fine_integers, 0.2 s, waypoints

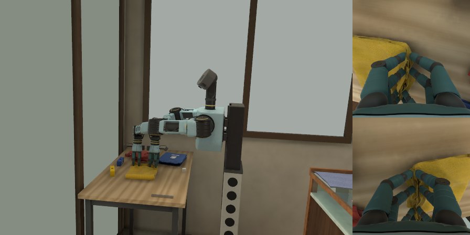R 405 -27 845, -1 14 -99, 0 99 14, 1, tips 18 -3 131, 19 14 132, -19 23 130, -19 3 128. L 523 -19 845, -1 14 -99, 24 -96 -14, 2, tips 18 4 130, 19 -15 131, -19 -18 130, -19 2 130. Base. Camera -53 1647 1450, 18 -97 -16, -98 -19 4
40532,-2679,84517,-28,-31283,-2225,61,1835,-295,13074,1857,1386,13164,-1857,2280,12976,-1857,276,12847,52311,-1855,84546,-29753,-3664,-75,197,1831,353,12985,1857,-1464,13073,-1857,-1766,12999,-1857,161,13014,0,0,0

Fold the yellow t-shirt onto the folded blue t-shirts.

40484,-1891,87413,100,-31272,-1656,0,1830,2208,11345,1857,-2668,10436,-1857,-1213,11193,-1857,3243,10315,52143,-1095,87587,-30128,-3453,-93,0,1837,-1924,11505,1857,2266,10686,-1857,1822,10904,-1857,-3140,10348,-3,-20,-4
